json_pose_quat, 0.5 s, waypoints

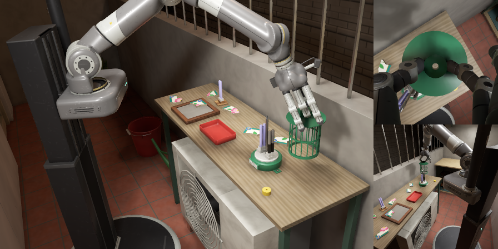R 823 -104 290, 42 -5 -91, -12 -99 1, 33, tips 0 -30 175, 30 95 176, 0 27 177, -30 95 176. Base. Camera 517 -1191 883, -8 86 -50, 99 4 -10
{"arm": {"position": [0.823, -0.104, 0.290], "rotation": [0.015, 0.975, -0.058, 0.214], "gripper": 0.033, "thumb": [0.000, -0.030, 0.175], "index": [0.030, 0.095, 0.176], "middle": [0.000, 0.027, 0.177], "ring": [-0.030, 0.095, 0.176]}, "base": [0.000, 0.000, 0.000]}

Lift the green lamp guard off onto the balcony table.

{"arm": {"position": [0.843, -0.123, 0.197], "rotation": [0.020, 0.973, -0.073, 0.218], "gripper": 0.019, "thumb": [0.000, -0.012, 0.169], "index": [0.030, 0.094, 0.176], "middle": [0.000, 0.000, 0.167], "ring": [-0.030, 0.094, 0.176]}}
